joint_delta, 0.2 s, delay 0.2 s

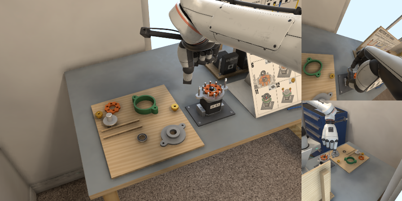R joints 1 -3 103 -50 66 41, 600 -94 151, 1 0 -100, 67 -74 1, 5, tips 25 47 155, 25 84 157, 9 63 90, -14 61 80, -32 59 73. Torso joints 300. Camera 107 315 635, 65 -35 -67, -53 -85 -7

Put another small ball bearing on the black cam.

R576450582540421464495t501507497i501493497m500500500r500500500l501500501
